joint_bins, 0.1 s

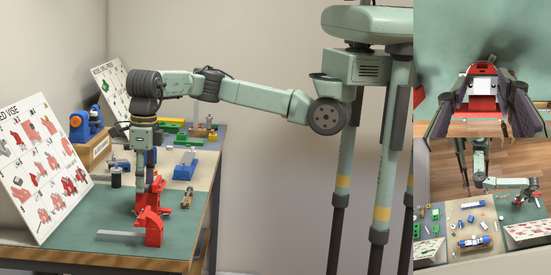R joints 30 97 -83 91 -82 97 76, 751 150 889, 0 0 -100, -26 -97 0, 43. Torso joints 619. Base. Camera 836 1540 1355, -17 -96 -24, -99 16 4

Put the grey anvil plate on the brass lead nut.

128 127 127 128 127 127 128 72 128 128 128 128
